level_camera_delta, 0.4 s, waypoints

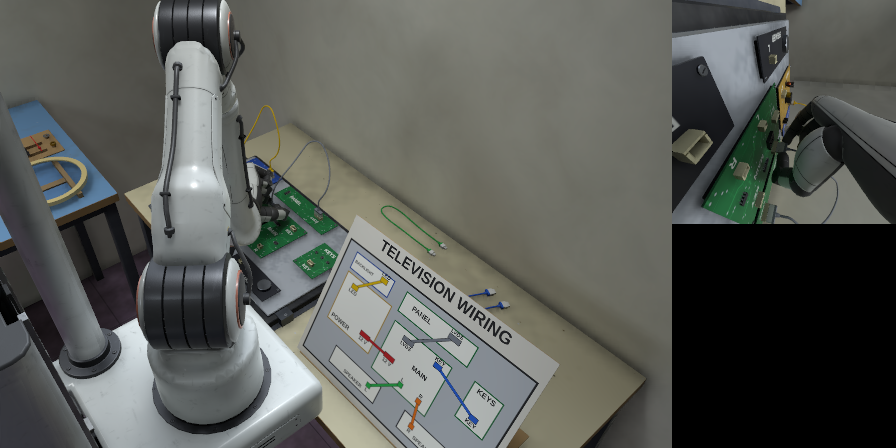R -140 915 1083, 58 58 57, -65 -9 76, 7, tips 23 46 154, 25 84 156, 9 64 89, -14 62 79, -31 60 72. Base. Camera 967, 0 67 74, 100 0 0

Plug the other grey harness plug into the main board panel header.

R501511498503500502493t505527487i506474485m500500500r500500500l500500500 B500500500
